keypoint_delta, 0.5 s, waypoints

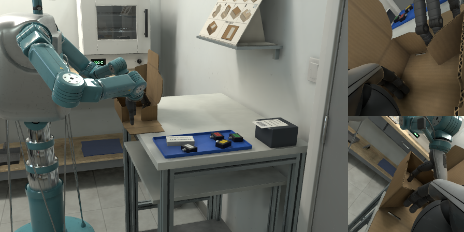R -171 487 1504, -1 99 14, -11 -14 98, 75, tips 15 2 124, 21 93 125, 4 92 125. L -168 505 1671, 0 100 -1, -92 0 40, 66, tips 14 -5 124, 21 -86 125, 4 -86 125. Base. Camera 1442, 0 30 95, 100 -1 0

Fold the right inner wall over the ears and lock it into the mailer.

R495500409498500505499502496i500499500m500500500 L498513501504499500496500503t501498500i500499500m500500501
